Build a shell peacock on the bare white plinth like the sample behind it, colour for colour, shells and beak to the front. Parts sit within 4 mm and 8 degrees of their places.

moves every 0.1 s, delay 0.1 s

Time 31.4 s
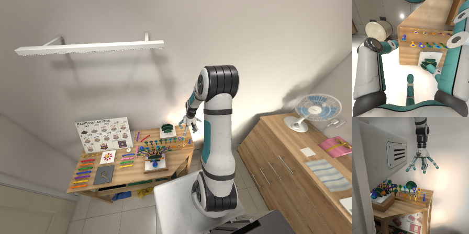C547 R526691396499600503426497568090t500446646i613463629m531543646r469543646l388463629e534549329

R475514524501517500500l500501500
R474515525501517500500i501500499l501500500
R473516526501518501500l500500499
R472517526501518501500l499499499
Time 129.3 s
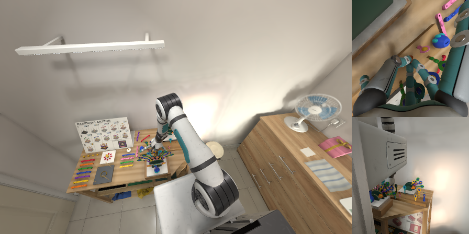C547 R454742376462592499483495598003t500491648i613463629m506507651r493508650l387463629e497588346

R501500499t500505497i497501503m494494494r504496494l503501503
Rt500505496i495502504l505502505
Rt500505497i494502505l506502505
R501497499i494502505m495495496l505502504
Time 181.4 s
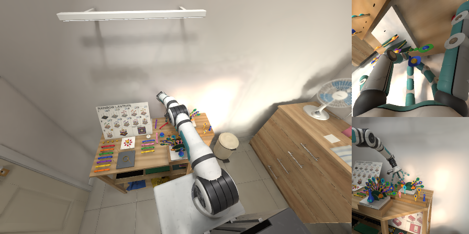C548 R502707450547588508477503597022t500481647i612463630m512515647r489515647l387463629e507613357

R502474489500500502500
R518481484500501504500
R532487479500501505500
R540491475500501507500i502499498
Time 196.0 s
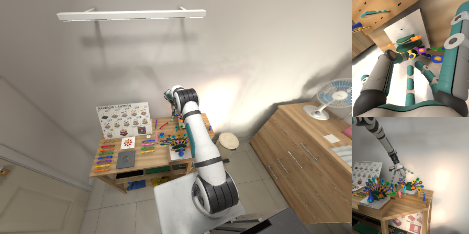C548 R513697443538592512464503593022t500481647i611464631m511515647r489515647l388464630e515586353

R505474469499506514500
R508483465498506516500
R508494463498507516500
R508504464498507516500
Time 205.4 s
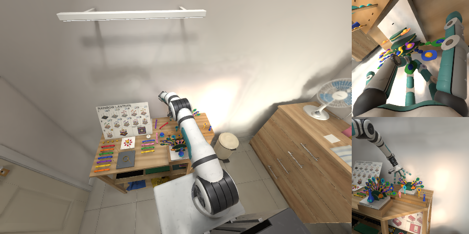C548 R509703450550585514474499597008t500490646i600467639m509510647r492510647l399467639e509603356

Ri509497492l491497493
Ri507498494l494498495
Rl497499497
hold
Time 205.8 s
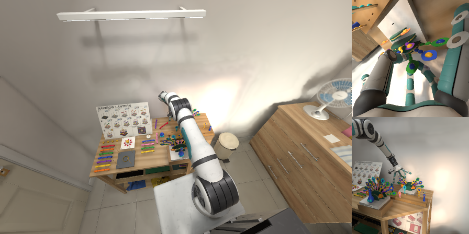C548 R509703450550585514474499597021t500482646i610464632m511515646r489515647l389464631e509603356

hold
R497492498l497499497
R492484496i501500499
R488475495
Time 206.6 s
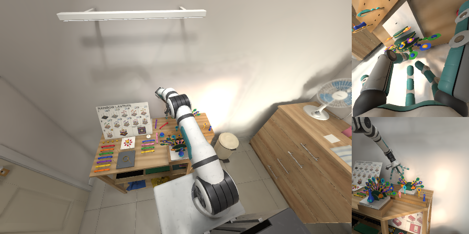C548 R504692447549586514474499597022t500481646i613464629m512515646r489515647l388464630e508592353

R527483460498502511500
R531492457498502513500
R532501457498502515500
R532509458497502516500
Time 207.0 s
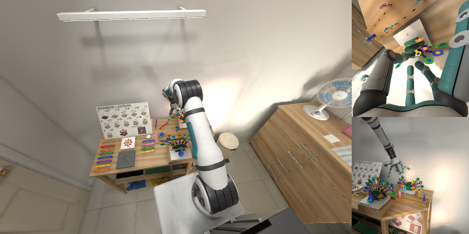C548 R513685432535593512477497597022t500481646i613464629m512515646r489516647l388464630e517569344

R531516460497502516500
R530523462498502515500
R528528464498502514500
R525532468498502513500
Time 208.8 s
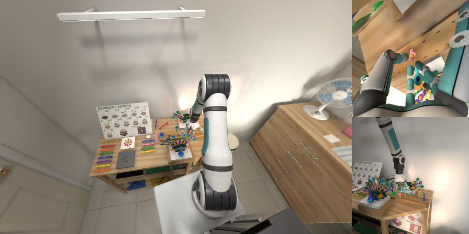C547 R534712402496600505482494598022t500481646i613464629m512515646r489516647l388464630e538564344

R498517500500500500500
R498515500
R499509499
hold
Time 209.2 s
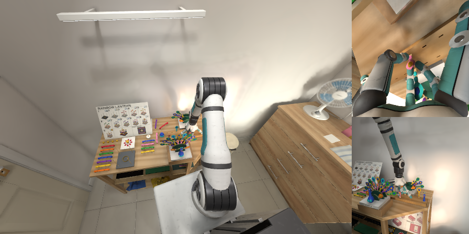C548 R533719403496600504482495598022t500481646i613464629m512515646r489516647l388464630e537569348

hold
Rt500501500m499499500r501498500l499500499
R500499500t500505500m497496500r503496500
Rr503496500
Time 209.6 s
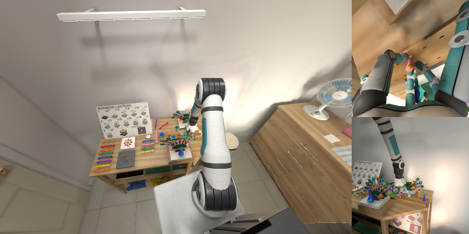C548 R533720403496600505482495598022t500482646i613464629m512515646r489515647l388464630e537569348

Rt500505500m497496500r503495500
Rt500505500m497496500r503495500l498499498
Rt500505500m497496500r504495500
Rt500505500m497496500r504495499
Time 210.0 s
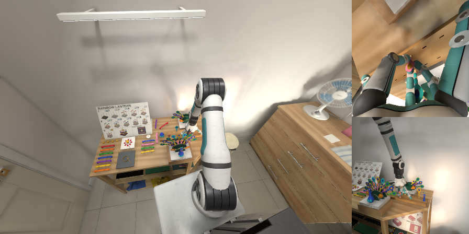C548 R533720403496600505482495598008t500489647i613464629m508510647r493509647l389464631e537570348

Rt500505500m496496500r505494502
Rm495495501
Rt500501499m495494501r504496497
Rt500504497i497501503m496496496r506493493l501500501
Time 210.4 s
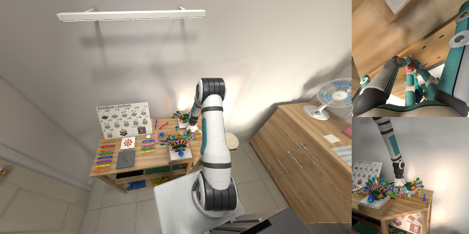C548 R533720403496600505482495598003t500492647i613464629m507508649r493508652l388464630e537569348

Rt500505496i495501505m496496493l504501503
Ri494502505m496497494l505502505
R501497499i494502505l505502504
R500489498t500504498i495502504l506502505
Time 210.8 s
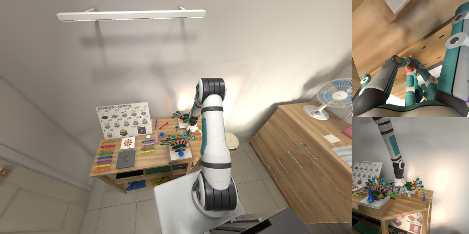C548 R533720403496600505482495598002t500492646i609465633m507507648r494507649l391465633e537570348

R500479498i494502505
R500469502500500501500i494502504l505501503
R501462507499500502500i497501502l502501502
R501456515499501503500l502501501
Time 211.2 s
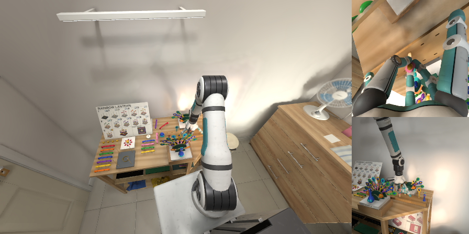C548 R533712403496600505482494598002t500492646i602467638m507507648r494507649l397467638e537564344

R501454521498501504500i498500501l502501501
R501456526498501505500l499499499
R502459531498501506500
R502466538498501506500
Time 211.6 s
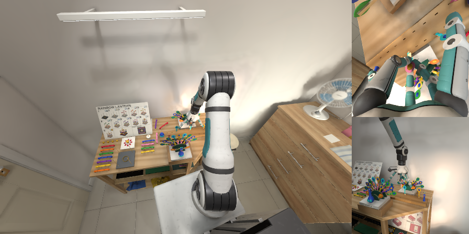C547 R533694411490599503483496599002t500492646i599468640m507507648r494507649l402468641e539558339

R501475544498500505500
R501491547499500505500
R501504547499501504500
R501517542
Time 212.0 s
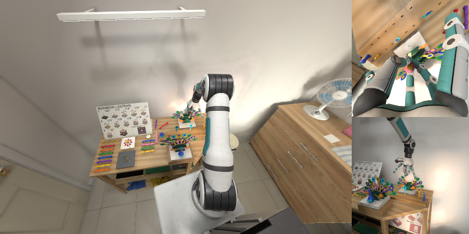C547 R532683429483598500484497599002t500492646i599468640m507507648r494507649l398467639e541565345

R500524535501500501500
R499525525
R499522516
R499518510
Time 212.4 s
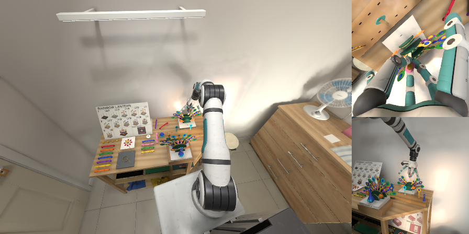C548 R532693444480598499485498599002t500492646i599468640m507507648r494507649l398467638e542582355

R499514506
R499508503
R500502500
hold
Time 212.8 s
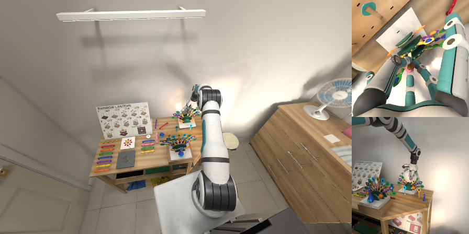C548 R532699448480598500485497599002t500492646i599468640m507507648r494507649l398467638e541590358

hold
hold
hold
R500499499
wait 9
R499499499500498500500
R499500498501497500500
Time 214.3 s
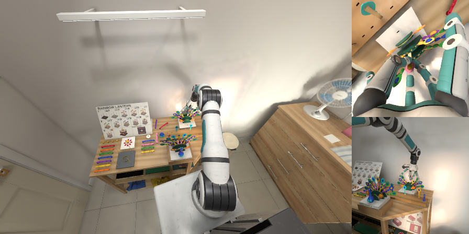C548 R532699448480598500485497599002t500492646i599468640m507507648r494507649l398467638e541589358

R499500498501496499500
R500499499502496499500
R500500499502496499500
R500500499501496500500
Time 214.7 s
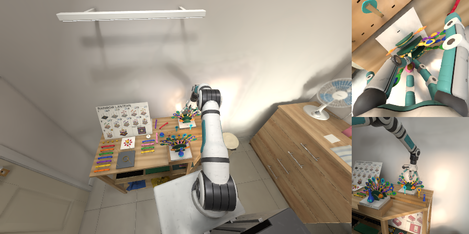C548 R531699448481598500479496598002t500492646i599468640m507507648r494507649l398467638e541589358

R500499499501496500500
R500500499501497500500i499501501r504495497
R500501499502497499500
R499502499501497499500
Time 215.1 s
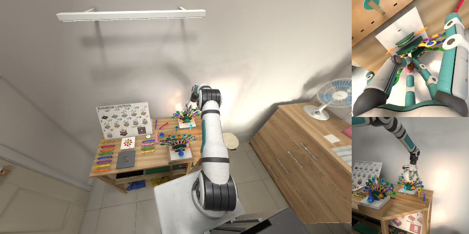C548 R531700448482598501474494596002t500492646i598468640m507507648r494507649l398467638e541589358

R499504498
R499506498
hold
hold
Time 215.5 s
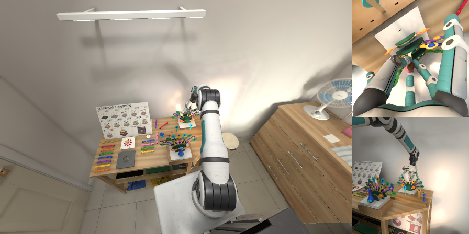C548 R531702448482598501472494596002t500492646i598469641m507507648r494507649l398467638e541590358

hold
hold
hold
R500503500501500501500
R500506500
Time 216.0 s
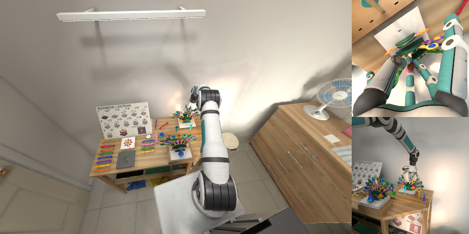C548 R531702448482598501472494596002t500492646i598469641m507507648r494507649l398467638e540590358

R500507499m494496497
R500506499
hold
R500501499
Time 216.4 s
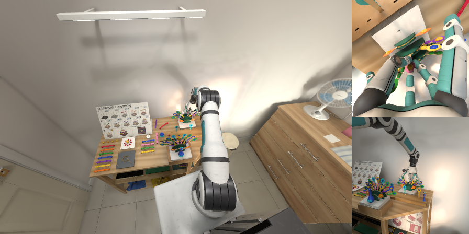C548 R531705448482598502472493596002t500492646i598469641m507507648r494507649l398467638e541591359

hold
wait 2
Rt500502499m497498498r502498498l499500499
Rt500499500m500499500r500499500l499500500
Rm500501500r500501499
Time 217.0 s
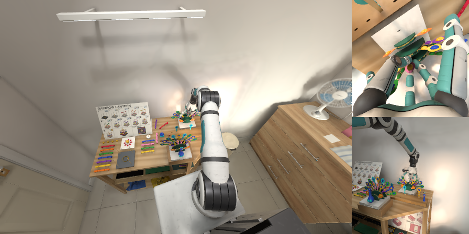C548 R531705448482598502472493596002t500492646i598469641m507507648r494507649l399467639e541592359

Rt500499500m501501500r500501499
Rt500499500r499501499l499500500
Rt500499500m501502500r499502500
Rt500495500i501500499m502504500r497504500
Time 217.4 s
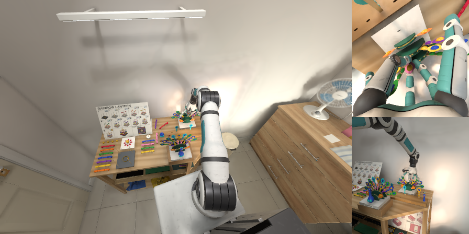C548 R531706448482598502472493596005t500490647i598469641m508508648r493508648l397466638e541592359

Rt500492500i508497495m503506499r496507499l495498496
Rt500492500i511496492m503506499r496507499l495498496
Ri510496492r498505499
Ri504499496l495499496
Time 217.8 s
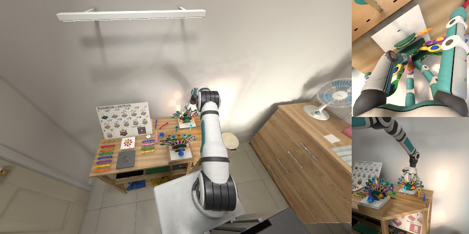C548 R531706448482598502472493596019t500482646i606466635m511514647r489514647l395466636e541592359

Ri504499497l495499496
Rl495499496
Rl496498496
Ri504499497l497499497
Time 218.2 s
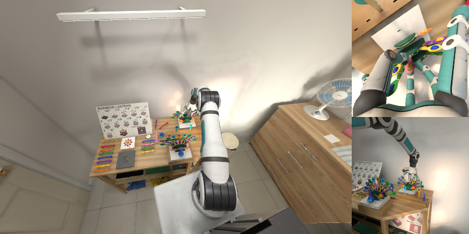C548 R531706448482598502472493596022t500481646i608465634m512515647r489516647l390465632e541592359

Ri504499496
Ri504499496
R501494499i503499497l497499497
R502486498
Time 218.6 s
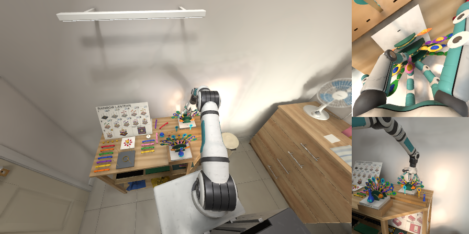C548 R531705448482598502472493596022t500481646i612464630m512515647r489516647l389464631e541592359

R503477497
R502471495l498499498
R495473488501500499500
R485480477501501498500
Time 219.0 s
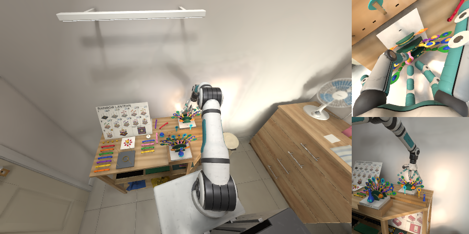C548 R531696447482598502472492596022t500481646i613464629m512515647r489516647l388464630e541586357

R474489467500502498500
R468495461500502497500
R466500458500503496500
R466503458500503496500
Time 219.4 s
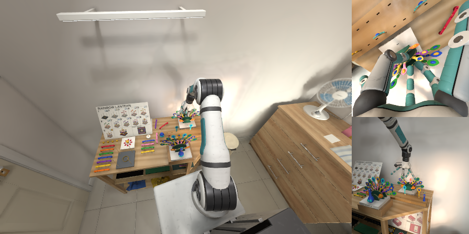C548 R521692433486599504474493596022t500481646i613464629m512515647r489516647l387463629e536571349

R466506458500503496500
R466509459500503496500
R467513459500504496500
R468516460500503496500
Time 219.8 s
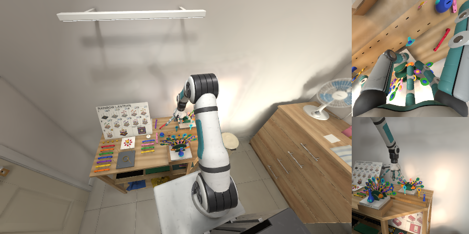C548 R507696415492600505479493597022t500481646i613464629m512515647r489516647l387463629e527562342

R469518461500503496500
R470521463500503497500
R475522469500502497500
R483520478
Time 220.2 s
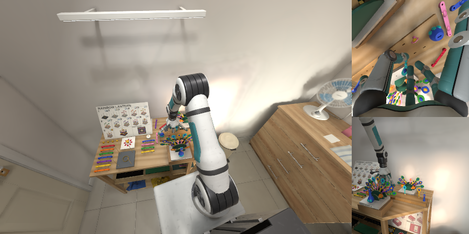C547 R494704399498600506483494598022t500481646i613464629m512515647r489516647l387463629e518560338

R490513487
R497505494
hold
hold
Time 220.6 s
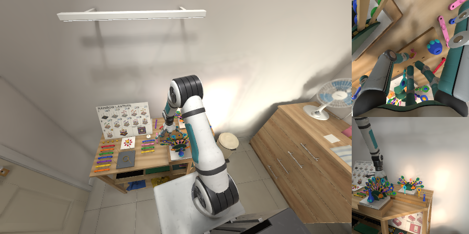C547 R490709394499600506483494598022t500481646i613464629m512515647r489516647l387463629e513562338

hold
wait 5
R502500500
hold
hold
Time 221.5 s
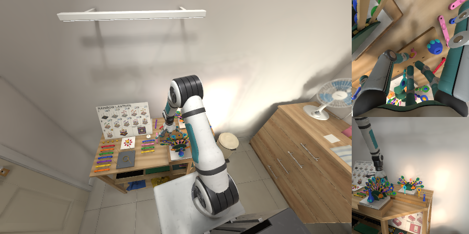C547 R490709395499600506483494598022t500481646i613464629m512515647r489516647l387463629e513562338

hold
R498505500501501500500
R496512500501502499500
R496517500
R498517500
